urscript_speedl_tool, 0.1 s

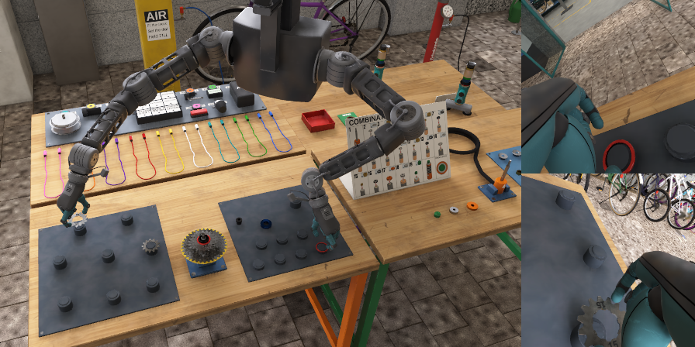R -601 1239 1190, 0 100 0, -47 -1 -88, 36, tips 15 12 114, 15 82 114, 6 45 63, -10 42 56. L 226 1265 1118, -1 100 -1, -54 1 84, 30, tips 16 -16 107, 16 -78 108, 6 -44 74, -10 -40 66. Base. Camera 1303, 1 65 76, 100 -2 0

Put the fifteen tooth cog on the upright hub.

speedl(in_tool([0.000, 0.000, 0.000, 0.00, 0.00, 0.00]), a=5) # right
rq_move(201) # right
set_thumb([0.000, 0.000, 0.000]) # right
set_index([0.000, 0.000, 0.000]) # right
set_middle([0.000, 0.000, 0.000]) # right
set_ring([0.000, 0.000, 0.000]) # right
speedl(in_tool([-0.002, 0.000, 0.010, 0.00, 0.00, 0.00]), a=5) # left
rq_move(177) # left
set_thumb([0.000, 0.000, 0.000]) # left
set_index([0.000, 0.000, 0.000]) # left
set_middle([0.000, 0.000, 0.000]) # left
set_ring([0.000, 0.000, 0.000]) # left
set_base([0.000, 0.000, 0.00])
